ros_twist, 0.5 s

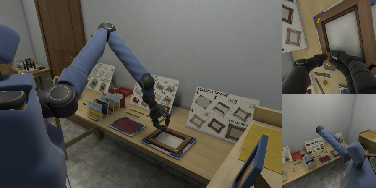R 264 -808 97, 14 -43 -89, -32 83 -46, 7, tips 0 -16 176, 15 13 178, -15 14 178. Base. Camera -906 -435 874, 90 -17 -41, -20 -98 -4

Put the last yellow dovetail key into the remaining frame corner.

twist: {linear: {x: -0.031, y: 0.186, z: -0.033}, angular: {x: 0.70, y: 0.00, z: -0.76}}
gripper: {position: 0.000}
thumb: {thumb_x: 0.000, thumb_y: 0.000, thumb_z: 0.000}
index: {index_x: 0.000, index_y: 0.000, index_z: 0.000}
middle: {middle_x: 0.000, middle_y: 0.000, middle_z: 0.000}
cmd_vel: {linear: {x: 0.000, y: 0.000}, angular: {z: 0.000}}
